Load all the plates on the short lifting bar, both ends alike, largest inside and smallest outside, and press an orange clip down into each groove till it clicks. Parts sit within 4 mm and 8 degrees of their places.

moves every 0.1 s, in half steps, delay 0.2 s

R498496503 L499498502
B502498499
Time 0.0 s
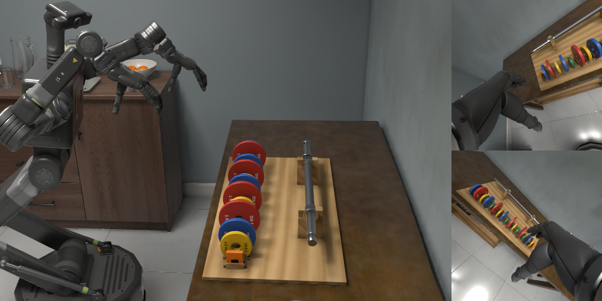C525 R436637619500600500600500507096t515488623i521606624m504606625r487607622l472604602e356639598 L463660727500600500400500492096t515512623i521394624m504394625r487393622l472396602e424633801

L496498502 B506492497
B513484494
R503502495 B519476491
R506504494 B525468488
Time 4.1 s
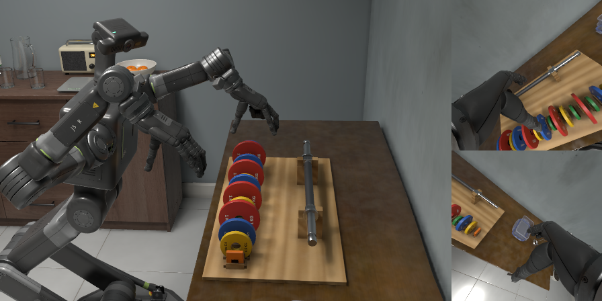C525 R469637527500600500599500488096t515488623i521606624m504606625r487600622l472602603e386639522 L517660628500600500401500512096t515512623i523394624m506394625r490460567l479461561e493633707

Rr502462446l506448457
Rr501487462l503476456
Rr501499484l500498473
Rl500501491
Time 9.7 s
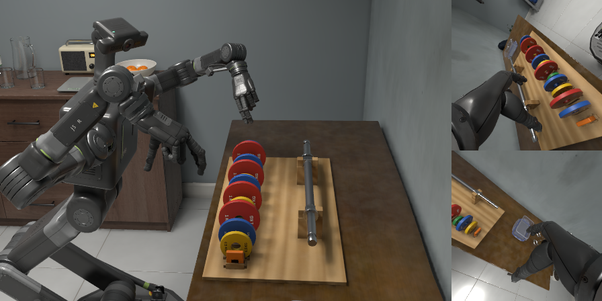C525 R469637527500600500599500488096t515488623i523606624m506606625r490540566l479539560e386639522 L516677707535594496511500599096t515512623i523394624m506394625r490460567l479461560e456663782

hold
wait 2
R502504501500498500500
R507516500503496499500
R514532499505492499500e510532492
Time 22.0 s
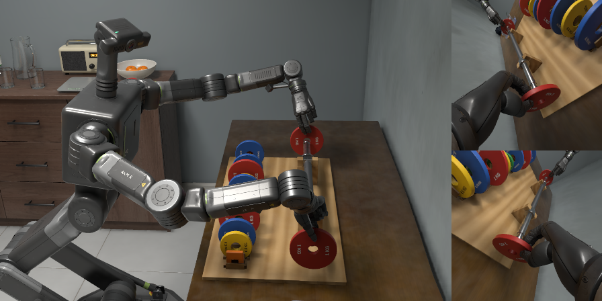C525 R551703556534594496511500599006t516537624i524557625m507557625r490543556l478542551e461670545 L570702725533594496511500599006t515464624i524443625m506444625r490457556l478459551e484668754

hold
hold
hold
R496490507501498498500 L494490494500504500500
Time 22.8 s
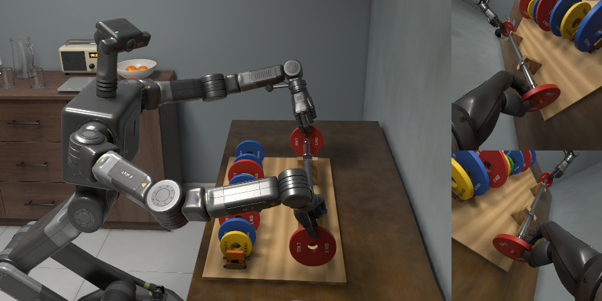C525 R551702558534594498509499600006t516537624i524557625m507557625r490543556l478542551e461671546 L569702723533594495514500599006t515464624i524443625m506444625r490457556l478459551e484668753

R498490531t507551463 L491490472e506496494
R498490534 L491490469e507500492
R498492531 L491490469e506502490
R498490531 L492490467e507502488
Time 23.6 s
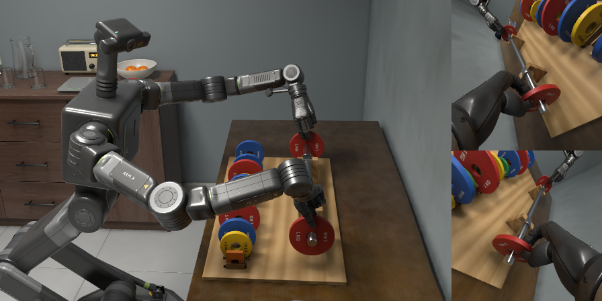C525 R552702572534594498509499600006t515537624i524557625m507557625r490543556l478542551e462673547 L568702709533594495514501599006t515464624i523443625m506444625r490457556l478459551e485670753

R503490569 L487490432e513502475
R502490564 L487488439e513502475
R502490555 L489490449e513500478
R500492539 L490490462t508448462e511500481
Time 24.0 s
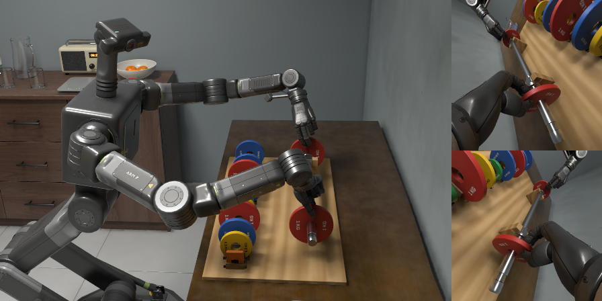C525 R554702587535594499508498600006t515537624i524557625m507557625r490543556l478542551e465674551 L566702694533594495514501599006t515464624i523443625m506444625r490457556l478459551e487671749

R498490527 L494490475e509498485
R496490511 L494490487e506498490
Re504492505 Le505498491
hold
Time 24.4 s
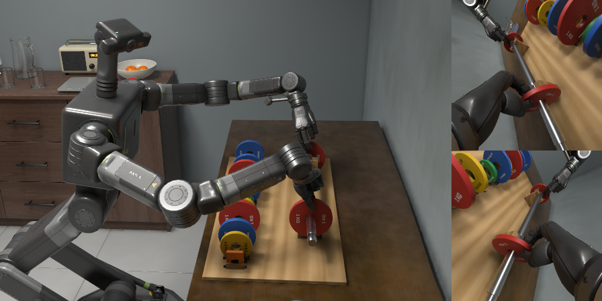C525 R555702593534594498508499600006t515537624i524557625m507557625r490543556l478542551e466675553 L566702688533594495514501599006t515464624i523443625m506444625r490457556l478459551e488671747

hold
R497496501t504542476i495477488m498477486 L495496501t505457475i495524488m498521488
R497496498t501516494i499492497m499492496 L496496502t501484495i498509497m499508497
R495492497t500499500i500501500m500501500 L496492502t500501500i500499500m500499500
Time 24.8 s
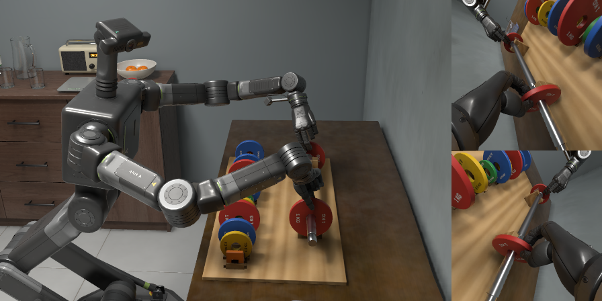C525 R555702593535594499508499600006t515536624i524557625m507557625r490543556l478542551e466674553 L565702688533594494514501599006t515464624i524443625m506444625r490457556l478459551e488671747

R495488497t500499500i499502500 L496488502t500501500i499499500
R497474498t500499500i499502500m500502500 L496474502t500501499i500498499m500498499
R495464497t500499499i499502499m500502499 L496460502t500501499i500498499m500498499
R491456499t500495499i500505499m500505499r500499501l500499501 L491452499t500505500i500495500m500495500r500501501l500501501
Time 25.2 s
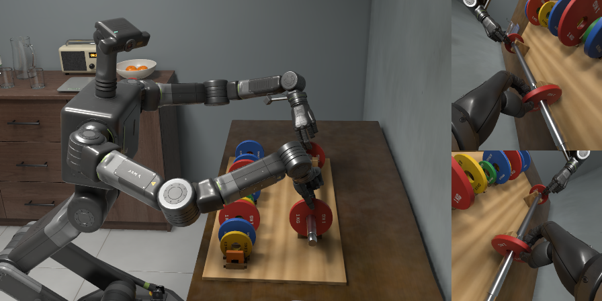C525 R554699593535594499508498600011t515533624i524560625m507559626r490543556l478542551e466673553 L565699689534594494514501599011t515467624i523441626m506441625r490457556l478459551e488670747

R483454501t500495500i500506500m500505500r500500503 L481452496502500501500t500505500i500494500m500494500r500501502l501503503
R465460507i500504501r500499504l500499504 L459460490t500503500i500497500m500496500r500502506l500502505
R445472514499502502500t500499501i500500501m500501500r500497505l501499503 L439470482t500501500i500499500m500499500r500501504e484494535
R422484518r500497504l501499506e459506452 L417484471500498500500l500500503
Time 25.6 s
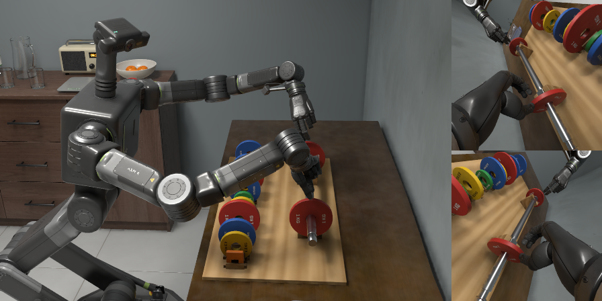C525 R551691593535594499508498600021t515529624i524565625m507564625r490542559l478540552e465670551 L561690687533594495514500599021t515471624i524436625m506436625r490459558l479461553e487667748

R406494521500502500500r500498504 L401494467r500502503l500499503
R398500523r500500502l500499504 L395500465500498500500t500499500r500502503
R397504525500502500500r500500502l500500502 L394502463r500501503l501500502
R400506524 L396504464r500500502
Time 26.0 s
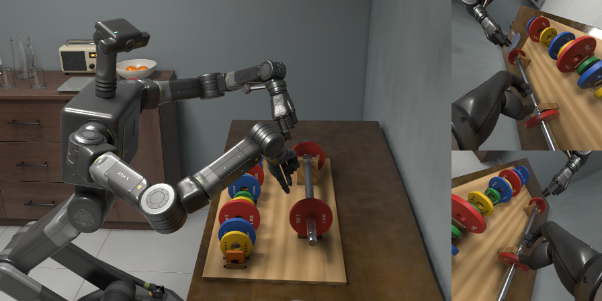C525 R532689597535594497510499600021t515529625i524564626m507564625r490539564l479539558e455673540 L542689681534594496513500599021t515471624i524436625m506436625r490461563l478460557e481668758

R404508524r500500502 L399508466l501500501
R413510520r500501501 L409508469499498502500r500499501l500500501e485498517
R427512517499502502500r500501501 L421510472r500499501
R448518513 L441516481
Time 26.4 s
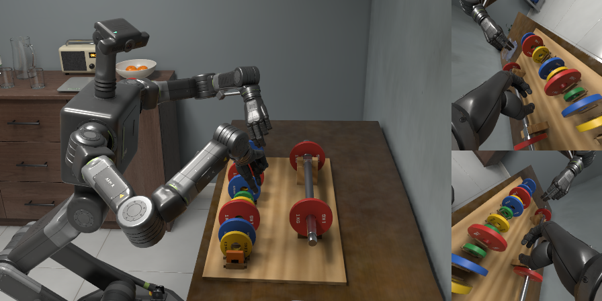C525 R512691602535594497510499599020t515529625i524564626m507564625r490540566l478539559e443675532 L521690673534594496512500599020t515471624i524436625m506436625r490461565l479461559e477669764

R468524511 L461524488500500500500
R485522505 L482524494
R495518501 L494520499
R497510501 L497510501
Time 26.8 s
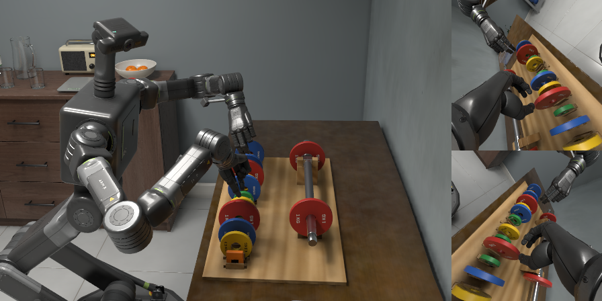C525 R504696604534594496511500599020t515529625i524564626m507564625r490540566l478539559e438676529 L512695670534594496511500599020t515471624i524436625m506436625r490460566l479461559e475671765

hold
hold
L499498502
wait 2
R500498500 L500498500
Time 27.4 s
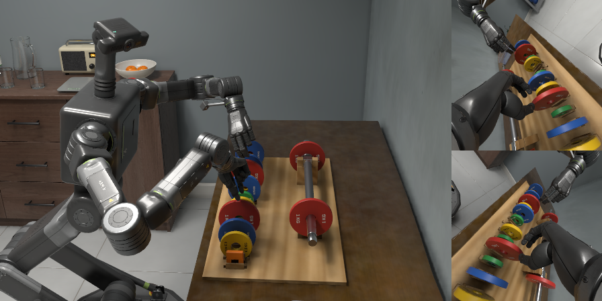C525 R504698604534594496511500599020t515529625i524564626m507564625r490540566l478539559e438677529 L512697670534594496511500599020t515471624i524436625m506436625r490460566l479461559e475672765

R503498499 L502500501
hold
hold
hold
R499512502 L499512502
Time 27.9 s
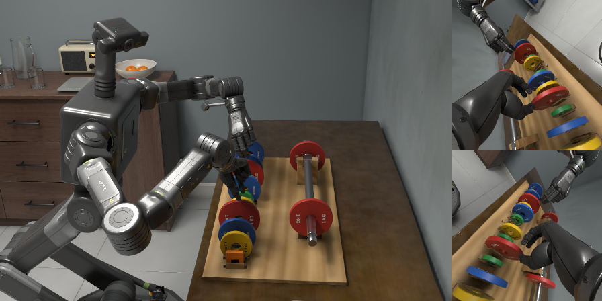C525 R505698604534594496511500599020t515529625i524564626m507564625r490540566l478539559e438677529 L512697670534594496511500599020t515471624i524436625m506436625r490460566l479461559e475672765

R499528502 L499530502
R499538502 L499540502
R500538500 L497538501
R497530501 L497530501
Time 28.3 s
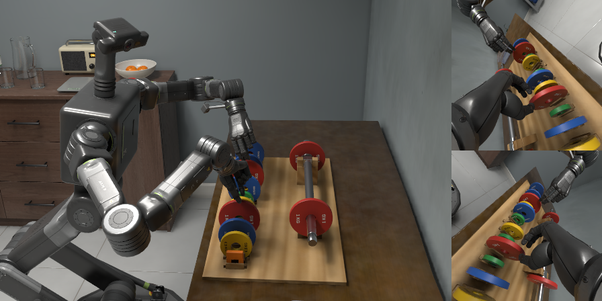C525 R505702604534594496511500599020t515529625i524564626m507564625r490540566l478539559e437679529 L512702670534594496511500599020t515471624i524436625m506436625r490460566l479461559e474674766

R497518501500500500500 L497520501
R497508501
hold
hold
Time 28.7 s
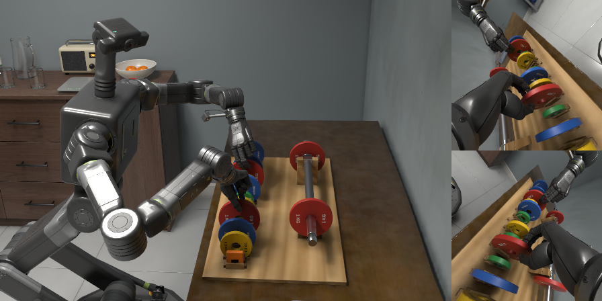C525 R505708604534594496511500599020t515529625i524564626m507564625r490540566l478539559e436681529 L512708670534594496511500599020t515471624i524436625m506436625r490460566l479461559e473677766

hold
Rt500505500i500494500m500495500 Lt500497500i500505500m500504500
hold
Rt500505500i500494500m500495500 Li500505500m500504500
Rt500505500i500494500m500495500 Lt500497500i500505500m500504500
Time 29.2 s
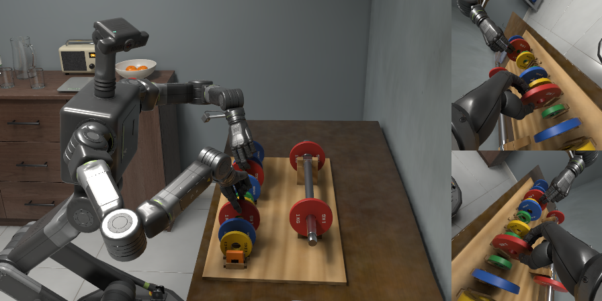C525 R505708604534594496511500599013t515532625i524560626m507561625r490540566l478539559e436681529 L512708670534594496511500599015t515469624i524439625m506439625r490460566l479461559e473677766

Rt500501500i500499499m500495500 Li500500499m500505500
Rt501511496i499493497m499495498 Lt500497500i500499499m500505500
R500498500t504534483i496483492m499486491r500500497l501500498 Lt501491497i499506498m500504498
Rt508551466i494473486m498477484 Lt504469486i497518494m499514492r500500498l500500498
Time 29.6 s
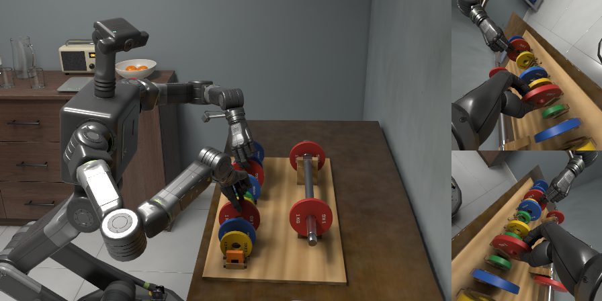C525 R505708604534594496511500599009t515533625i524558625m507557626r490540566l478539559e436681529 L512708670534594496511500599011t515467624i524441625m506442626r490460566l479461559e473677766

Rt509553460i494470483m498474482r500500497l501500497 Lt507453469i495527487m498524484r500500497
Rt509552461i494469483m497473482r500500497 Lt509449463i494529484m497527482l501500497
Rr500500497l500500498 Li493530484r500500497
Rr500500497l500500498 L499498502m498527482r500500497l501499498
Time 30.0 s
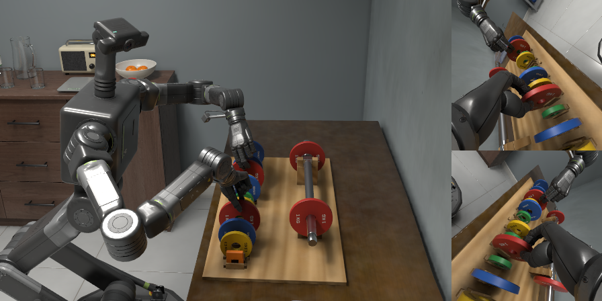C525 R505708604534594496511500599006t515537624i523557625m506557625r490540562l479539556e436681529 L512708670534594496511500599006t516464623i523443625m506443625r490460563l479461557e473677766

R497490501r500500497l500500498 L499490502l501499498
R497478501e505486499 L499476502i493530483r500500497l500500498
R499460502r500501497l500501498 L500454500l500500498
R497440501 L500432500t508450463r499499497l500500498
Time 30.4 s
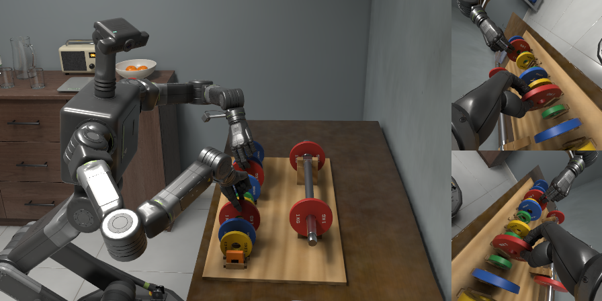C525 R505708604533594496511500599006t516537624i523557626m506557625r490540559l479539554e436680529 L512707670533594496511500599006t516464623i524443626m506444625r491460560l479460555e473676766

R502432497 L508414507
R515428490r499501499l500501498 L527414514l500499498e517462491
R533434480 L547424526e514466492
R550442467 L566436542i493531482r500499499e508474495
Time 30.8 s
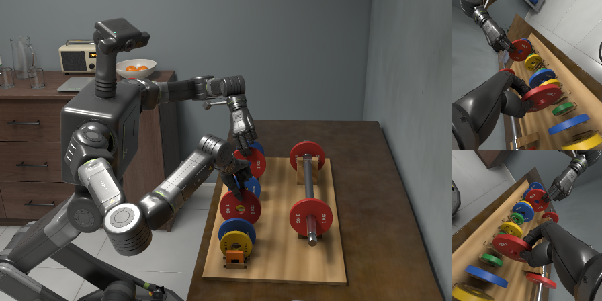C525 R507696603534594496511500599006t516537624i523557626m506557625r490541557l479541552e439676530 L515692671534594496511500599006t516464623i524443626m506444625r490459557l479459552e476670765

R556452452r500502499l500501500 L568446554e503480499
R555458442 L558460563e497486505
R547470433 L547478574r500498499l500499499e489494514
R539478428 L544492589e479500523
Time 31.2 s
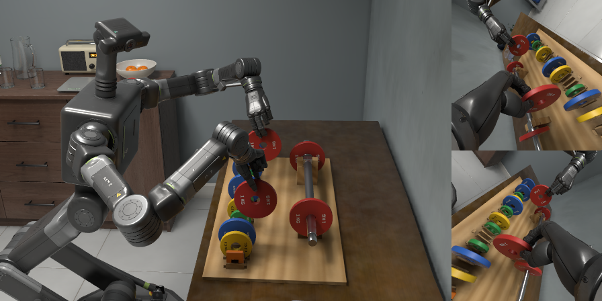C525 R519687593533594496511500599006t516537624i524557626m506557625r490543556l478542551e445672532 L530682682533594496511500599006t516464623i524443626m506444625r490459556l478459551e476666765

R528494421 L541504599e476504525
R524502412 L541510603e478504522
R522510408 L539512602e484502516
R523514411 L540514601e489502510
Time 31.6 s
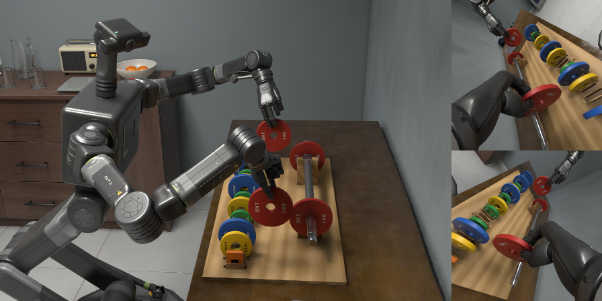C525 R527686576534594497511500599006t516537624i524557626m506557625r490543556l478542551e444671532 L540684703534594496511501599006t516464623i524443626m506444625r490457556l478458551e471666770

R523514423 L541514595e496500502
R525514438t508551462i493468482 L540516585e506500494
R538518453 L546520567e520500482
R551528465 L554526546t507450464i493531481m498526483e535502465
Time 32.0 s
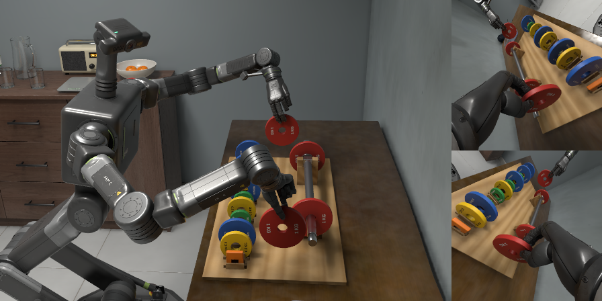C525 R533691559534594497511499599006t516537624i524557626m506557625r490543556l478542551e446671532 L549689723534594496511501599006t516464623i524443626m506444625r490457556l478458551e470667771

R557530475 L563530524e546500450
R553528485 L565532508e553498438
R543522495 L558530497e553496434
R534512506 L542520488e545494441
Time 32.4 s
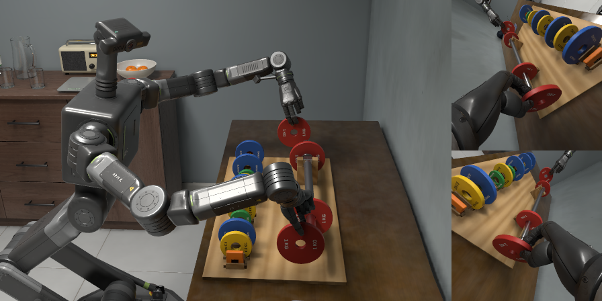C525 R545699553533594497511499599006t516537624i524557626m506557625r490543556l478542551e456670540 L563697730533594495511501599006t516464623i524444625m506444625r490457556l478458551e478668762

R520502514499500497500 L525510482e531494456
R505494519 L506496478e514496476
R495490516 L495490481e506498490
R494490510 L492488486e505498491
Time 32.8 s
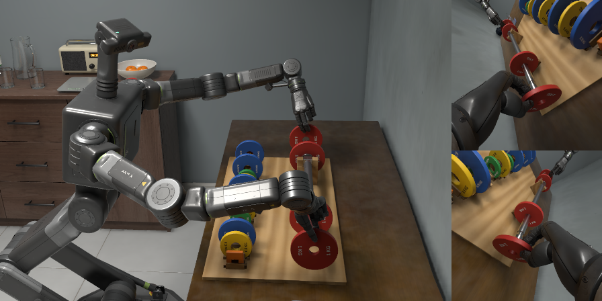C525 R551702555534594497511500599006t516537624i524557626m506557625r490543556l478542551e461670545 L570702727533594496511500599006t516464623i524444625m506444625r490457556l478458551e484667754

R495492504 Le505498491
L497492498
hold
hold
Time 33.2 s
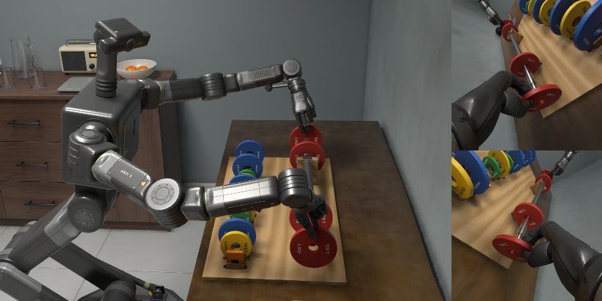C525 R551702556534594496511500599006t516537624i524557626m506557625r490543556l478542551e461670545 L570702726534594496511500599006t516464623i524444625m506444625r490457556l478458551e484667754

hold
R494490506501498498500 L492488493
R495492513503498499500 L494488487497502501500
R495492520 L494488483497504501500
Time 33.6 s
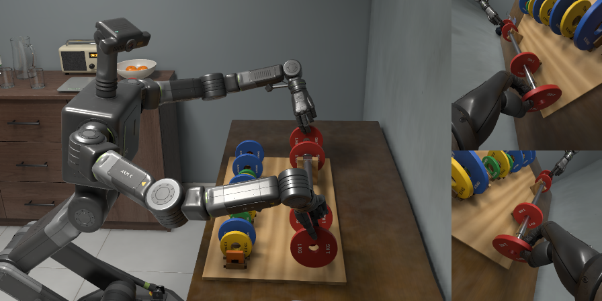C525 R551702557534594497511499599006t516537624i524557626m506557625r490543556l478542551e461670545 L570702725534594496511500599006t516464623i524444625m506444625r490457556l478458551e484668754

R497492524 L493490480
R499490525 L492490474
R498490527 L490490473
R499490532 L491490472498500499500
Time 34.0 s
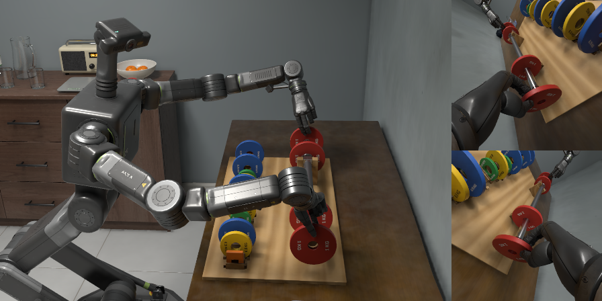C525 R551702561534594498510499599006t515536624i524556626m506557625r490543556l478542551e461671545 L570702721533594494513501599006t516464623i524444625m507444625r490457556l478458551e485668753

R499492532 L492492470
R499492530 L492492470
R499490530 L492490467
R499490537 L491490464t507451465i493531481e508498491
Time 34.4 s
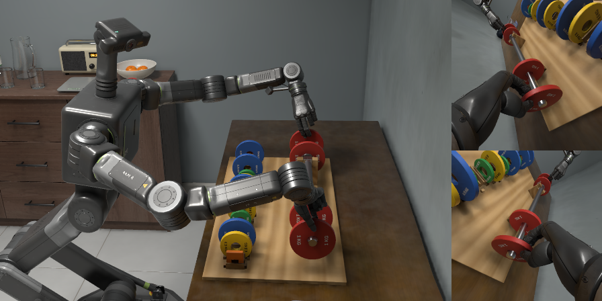C525 R552702568534594498510499599006t515537624i524557626m506557625r490543556l478542551e461672546 L569702714533594494513502599006t516464623i524444625m507443625r490457556l478458551e485670753

R501490549 L489490456e506498490
R502490548 L491490453e508502486
R499490544 L491492453e509502485
R498490534 L490490462e509502485
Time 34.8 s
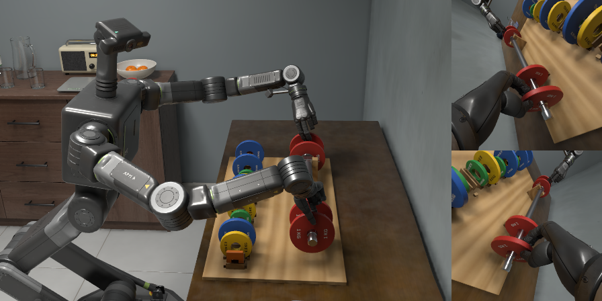C525 R553702576534594498510499599006t515537624i524556626m506558625r490543556l478542551e463674548 L568702706533594494513502599006t515464623i524444625m507443626r490457556l478458551e485670752

R498490522 L490490473e507500488
Le505498491
L495490497
hold
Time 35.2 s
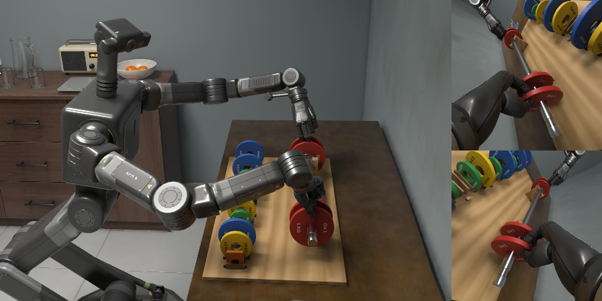C525 R554702581534594498510499599006t515537624i524556626m506557625r490543556l478542551e464674549 L567702699533594494513502599006t515464623i524444625m507443625r490457556l478458551e486671750

hold
R497498501t505542475i494476487m498479487 L496498502t506459477i495525487m498521487
R497498498t501516495i498491497m500492497 L497496505t501485495i498509497m499508497
R497494498t500499500i500501500m499500500 Lt500501500i500499500m500499500
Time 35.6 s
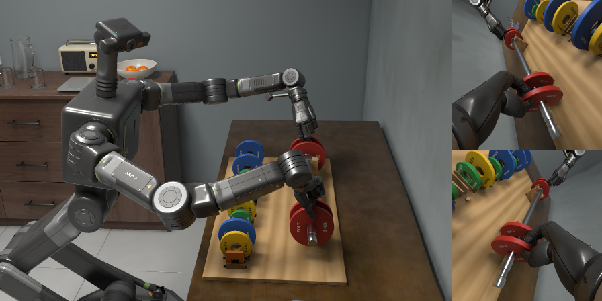C525 R554702581534594498510498599006t515536624i524556626m507557625r490543556l478542551e464674549 L567702700533594493513502599006t515464623i523444625m507443625r490457556l478458551e486671750

R496490500i500502500m499501500 L498490503i501499500
R497474498t500499499i500502499m499502499 L499480502t499501499i500499499m500498499
R496458500t500499499i500502500m500503500 L496470502t500501499i500499499m500498499
R492450505t500496500i499505500m500506500r500499501l500499501 L493462503t500504500i500495500m500494500r500501501l500501501
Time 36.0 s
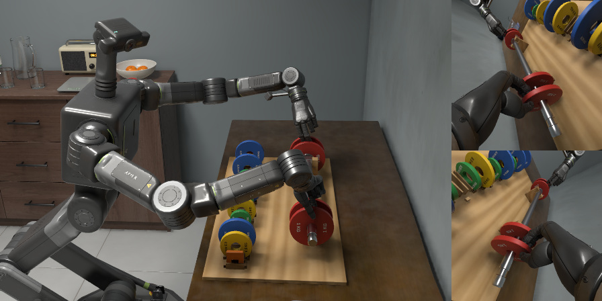C525 R553700581535594498510498599011t515533624i525559626m506559625r490543556l478542551e464673550 L567700700534594493513502599011t515467624i524441626m507441626r490457556l478458551e486670750

R486454515t500494500i499506500m500506500r500500503l500500503e502478497 L491458504t500505501i500493500r500501502l501503503
R475462534t500496501i499504500m500503500r500499504l500499504 L483462506t500503501i500495500r500502506l501502505
R463476555t500499501r500497505l501498506 L471470510i500498500m500499500r500501504l500501503
R451488574t500501500m500499500r500498506 L456480516r500503504l500500505e476496540
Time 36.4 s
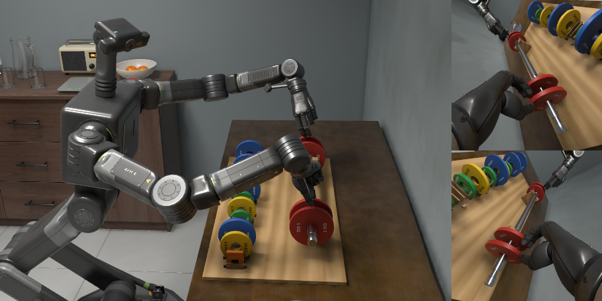C525 R551691585534594498510498599022t515528624i524565626m506565625r490543559l478542554e464669548 L565692701533594494513502599021t515471624i524435625m507435626r490458558l479460553e486667751

R443496587t500501500r500500503l500500502 L441488521i500501500r500501505
R440502597r500500503l500500502 L427496524502498501500l501500504
R441506595r500500502 L421504527r500499503
R440508597 L418508528
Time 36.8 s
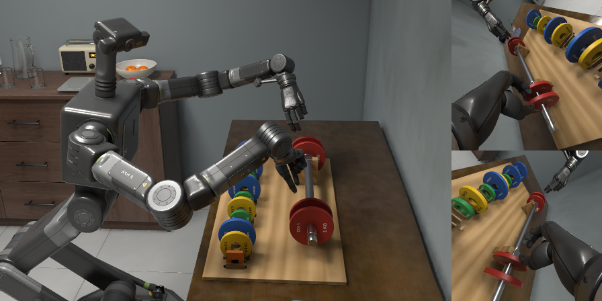C525 R540690603535594497510499599021t515529624i523565626m506564625r490541564l478540558e461673546 L554690705534594495512501599021t515471624i524436625m507435626r490460565l478461558e478668762

R441506595500500500500r500500501l501499501e508506510 L418508528
R439506594e514502515 L416510527500500500500
R439506594 L419510526
R441508595 L425510525
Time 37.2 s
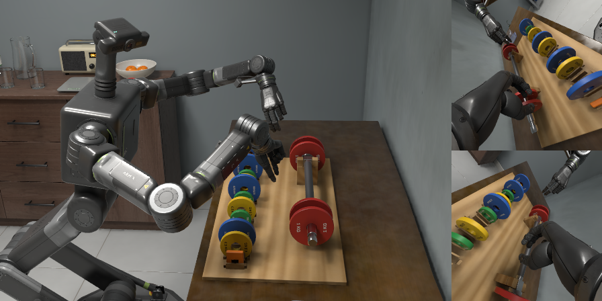C525 R527692623535594497511499599021t515529624i523565626m506564625r490540566l479539560e462675548 L536692711534594495512501599021t515471624i524436625m507435626r490460566l479460559e464669776

R443510592 L431512522
R449510581500502500500 L443514517502498501500
R457512568 L455516513
R466518549 L470520508
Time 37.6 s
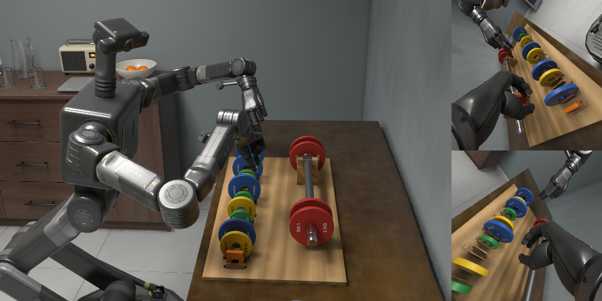C525 R515694643535594497511499599021t515529624i523565626m506564625r490540566l479539560e468676555 L522695716534594496511500599021t515471624i524436625m507435626r490460566l479460559e451668784

R476524532 L482522503
R488524516 L491518499
R495520504 L496512500
L498506499
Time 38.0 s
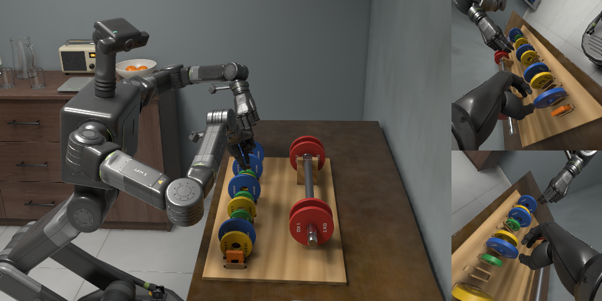C525 R510699651535594497511499599021t515529624i523565626m506564625r490540566l479539560e470679560 L517700717534594496511500599021t515471624i524436625m507435626r490460566l479460559e446667787

R497502498
hold
hold
R499498497
hold
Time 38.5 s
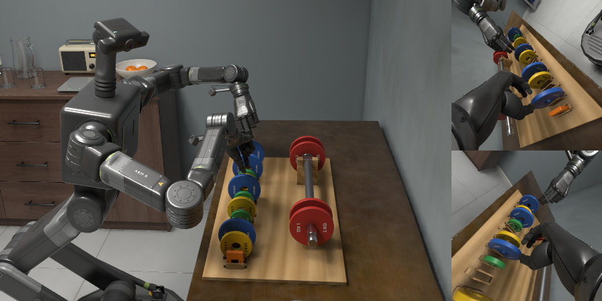C525 R510701651535594497511499599021t515529624i523565626m506564625r490540566l479539560e469680560 L517701718534594496511500599021t515471624i524436625m507435626r490460566l479460559e445667787

hold
L498494496
hold
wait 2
R497512498499500502500 L498514496e496496502
